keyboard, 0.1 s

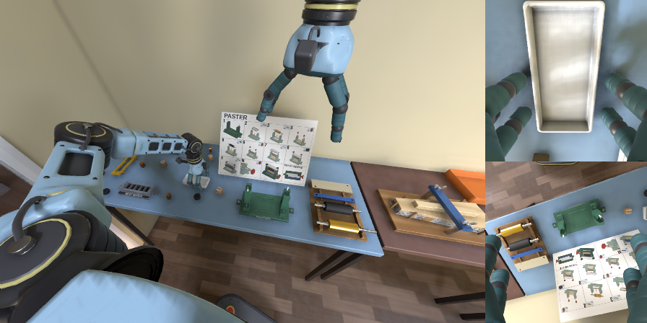R 102 156 263, 0 100 0, -88 0 48, 112, tips 19 -66 131, 19 66 131, -19 66 131, -19 -66 131. L -200 618 489, -2 100 0, 22 1 97, 69, tips 19 42 131, 19 -43 131, -19 -42 131, -19 42 131. Base. Camera 637, 0 71 70, 100 0 0

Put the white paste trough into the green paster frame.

-
